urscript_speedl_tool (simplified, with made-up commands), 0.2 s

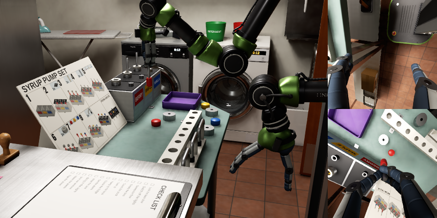R -64 300 1328, 1 100 0, 38 0 -92, 0, tips 0 -7 145, 12 2 146, -12 5 146. L 254 494 820, -25 97 6, 93 25 -26, 126, tips 0 75 145, 12 -74 147, -12 -74 147. Base. Camera 1340, 0 34 94, 100 1 0

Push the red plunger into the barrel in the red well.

right: speedl(in_tool([-0.142, -0.171, -0.049, -0.01, -0.02, 0.09]), a=5)
right: rq_move(254)
right: set_thumb([0.000, 0.000, 0.000])
right: set_index([0.000, 0.000, 0.000])
right: set_middle([0.000, 0.000, 0.000])
left: speedl(in_tool([0.000, 0.000, 0.000, 0.00, 0.00, 0.00]), a=5)
left: rq_move(0)
left: set_thumb([0.000, 0.000, 0.000])
left: set_index([0.000, 0.000, 0.000])
left: set_middle([0.000, 0.000, 0.000])
set_base([0.000, 0.000, 0.00])
